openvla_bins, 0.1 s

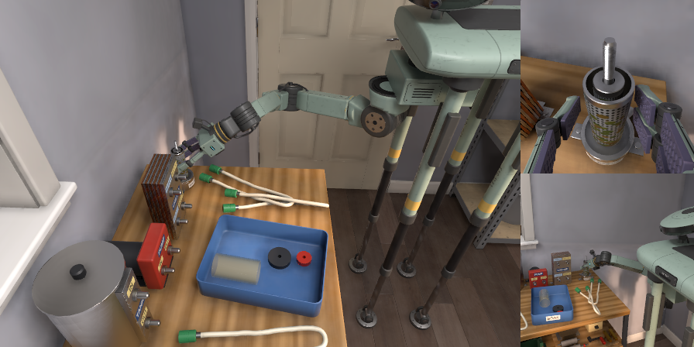R -245 -39 1083, -83 51 24, -18 -65 74, 58. Base. Camera 774, -1 -76 -66

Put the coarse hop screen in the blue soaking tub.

128 128 128 128 128 128 64 128 128 128
